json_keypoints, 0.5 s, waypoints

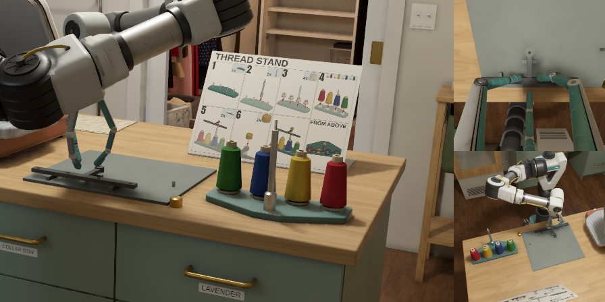R 409 -105 959, 0 0 -100, -51 -86 0, 40, tips 0 -27 199, 23 13 199, -23 13 199. Base. Camera -1027 -906 1414, 92 30 -25, 32 -94 6
{"arm": {"points": [408.2, -105.2, 1078.6, 424.1, -79.6, 958.7, 393.3, -131.3, 958.6], "thumb": [0.0, -26.8, 199.2], "index": [22.7, 13.4, 199.4], "middle": [-22.7, 13.4, 199.1]}, "base": [0.0, 0.0, 0.000]}

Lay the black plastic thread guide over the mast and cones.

{"arm": {"points": [408.5, -105.6, 1047.4, 421.8, -84.3, 927.4, 396.1, -127.5, 927.4], "thumb": [0.0, -22.5, 199.1], "index": [20.3, 11.6, 199.3], "middle": [-19.8, 11.8, 199.0]}, "base": [-0.1, -0.1, 0.000]}
